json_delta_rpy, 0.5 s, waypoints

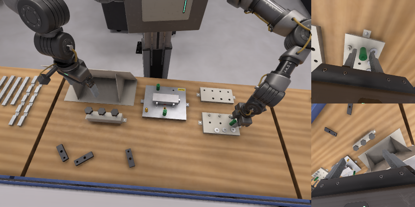R 430 -360 333, 0 0 -100, -56 -83 0, 110. L 531 350 52, 0 0 -100, 98 -18 0, 38. Base. Camera 811 -139 857, -47 8 -88, 11 99 3

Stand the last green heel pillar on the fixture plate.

{"right": {"position": {"x": 0.1, "y": 0.0, "z": 0.0}}, "left": {"position": {"x": -0.7, "y": -0.2, "z": 9.4}, "rotation": {"roll": 0.0, "pitch": -0.1, "yaw": 0.1}, "grip": 0.00}}
